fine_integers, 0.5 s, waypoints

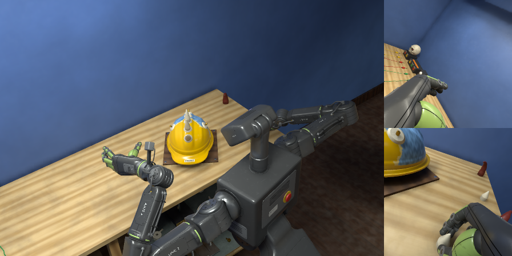R 362 -432 32, 11 32 -94, 94 -33 -1, 16, tips 15 29 124, 24 58 126, 6 62 125, -10 40 66, -21 39 59. L 376 300 476, 82 -55 -16, -56 -83 -4, 96, tips 15 12 123, 21 -106 124, 4 -106 125, -13 -107 122, -28 -104 102. Base. Camera -640 906 1422, 58 -54 -61, -72 -69 -8
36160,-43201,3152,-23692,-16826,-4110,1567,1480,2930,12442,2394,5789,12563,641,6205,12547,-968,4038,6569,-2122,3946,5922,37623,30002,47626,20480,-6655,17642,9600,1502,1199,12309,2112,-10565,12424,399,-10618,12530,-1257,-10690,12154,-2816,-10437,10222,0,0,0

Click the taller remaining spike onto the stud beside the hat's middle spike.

36152,-43139,4094,-23692,-16824,-4112,36,1580,4329,12042,2294,5289,12363,641,5805,12347,-963,4034,6018,-2026,4048,5521,37629,29990,47629,20491,-6643,17619,9600,1502,1195,12310,2112,-10562,12425,399,-10616,12531,-1257,-10692,12153,-2816,-10435,10223,9,-6,0
